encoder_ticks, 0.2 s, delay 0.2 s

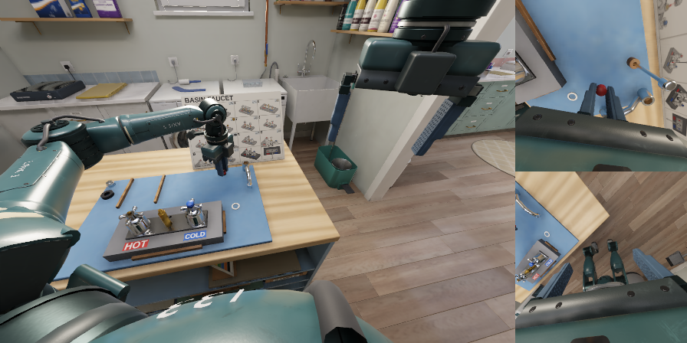R joints 128 25 -94 95 -54 99 -108, 388 -66 357, 0 0 -100, 0 -100 0, 110. L joints 84 53 -86 91 -94 89 -57, 503 295 99, 1 0 -100, 100 -8 1, 18. Torso joints 416. Base. Camera 109 28 492, 71 25 -66, 33 -94 0
3505,2330,977,3127,1429,3171,814,110,3006,2647,1068,3081,981,3062,1402,18,416,0,0,2048

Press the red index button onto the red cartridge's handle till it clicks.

3505,2330,977,3128,1429,3171,815,110,3009,2868,1096,3313,1013,3090,1371,12,416,0,0,2048
